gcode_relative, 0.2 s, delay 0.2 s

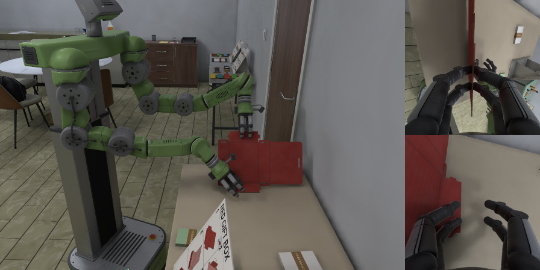R 656 29 36, 70 9 -70, 34 -92 22, 44, tips 18 -30 147, 18 30 146, -18 30 147, -18 -30 146. L 632 199 206, 21 -50 -84, 31 -78 54, 0, tips 18 5 145, 18 -6 145, -18 -6 145, -18 6 146. Base. Camera 892 -1009 773, -33 85 -42, 93 37 1

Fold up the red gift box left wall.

T1 G91 G1 X1.1 Y-0.1 Z6.4 A0.0 B0.0 C0.0 S44.8
T2 G91 G1 X-11.7 Y28.5 Z-33.2 A-4.6 B-1.7 C0.1 S0.0
